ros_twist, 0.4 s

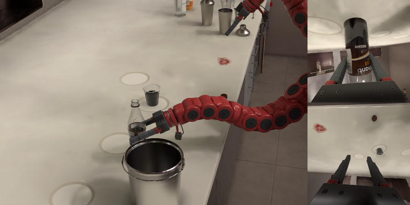R 654 271 303, 45 36 -82, -63 78 0, 52. L 375 903 122, 33 88 -34, -94 35 0, 58. Camera -904 1439 1028, 78 -39 -49, -47 -88 -5

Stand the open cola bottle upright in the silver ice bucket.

right_twist: {linear: {x: 0.000, y: -0.002, z: 0.000}, angular: {x: 0.00, y: 0.00, z: 0.00}}
right_gripper: {position: 0.052}
left_twist: {linear: {x: 0.112, y: -0.114, z: 0.009}, angular: {x: -0.10, y: -0.22, z: -0.27}}
left_gripper: {position: 0.053}
